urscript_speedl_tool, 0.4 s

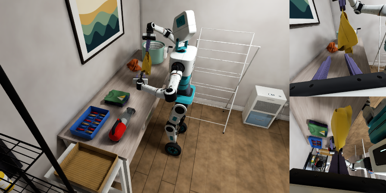R 20 688 1572, -14 67 -73, 98 0 -20, 2. L -43 872 1409, 0 23 97, 100 3 0, 54. Base. Camera 1111, 0 62 78, 100 0 0

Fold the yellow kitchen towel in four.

speedl(in_tool([0.000, 0.000, 0.000, 0.00, 0.00, 0.00]), a=5) # right
rq_move(247) # right
speedl(in_tool([-0.011, 0.010, 0.047, 0.26, 0.23, -0.09]), a=5) # left
rq_move(138) # left
set_base([0.000, 0.000, 0.000])
